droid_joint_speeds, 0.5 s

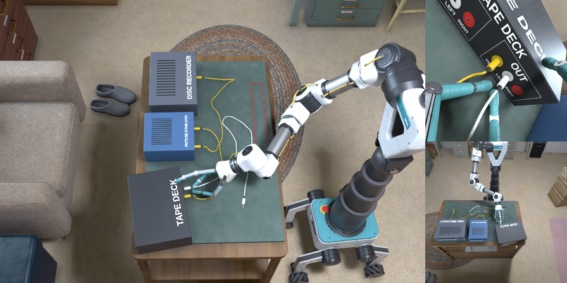R joints 33 17 -61 85 -8 -59 126, 733 -22 50, 78 6 -62, 34 -88 34, 59, tips 0 -14 196, 74 44 201, -8 0 198. Torso joints 435. Base. Camera 778 775 1785, -7 -50 -86, -99 11 2

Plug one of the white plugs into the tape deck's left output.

[0.04, 0.01, -0.01, 0.03, 0.09, -0.05, -0.09, 0.64, 0.000, -0.005, 0.000, 0.003, 0.000, 0.001, -0.002, 0.001, 0.000, 0.000, 0.000, 0.000, 0.000]
